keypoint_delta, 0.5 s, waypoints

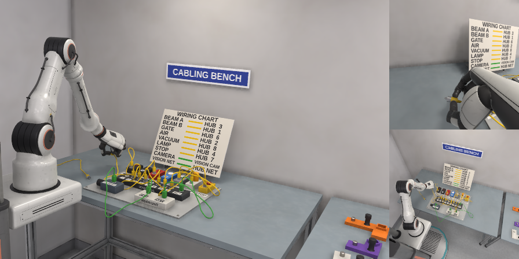R -402 605 1920, -18 89 42, 91 -1 42, 0, tips 24 51 154, 26 80 156, 9 64 88, -15 61 78, -32 60 71. Base. Camera 671, 1 22 97, 100 -6 0

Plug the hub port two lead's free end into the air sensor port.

R496431499527518461518517459t503521489i504479487m500500501r500501500l501499500 B500500500
